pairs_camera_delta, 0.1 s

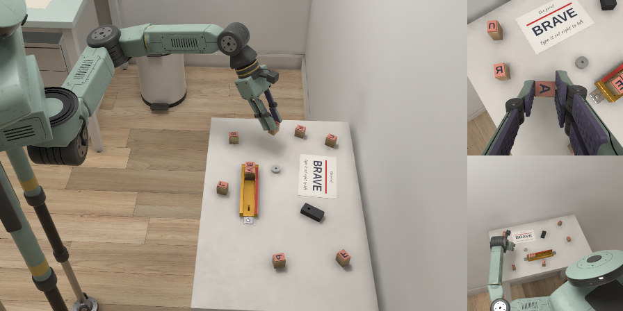R 106 -95 1421, 43 82 38, -61 57 -55, 25. Base. Camera 1052, 0 -69 -72

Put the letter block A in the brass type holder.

position x=-13 y=+15 z=-23 rotation rx=-0.4 ry=-13.9 rz=-14.7 grip=-4 | base forward=+0 left=+0 turn_left=+0.0
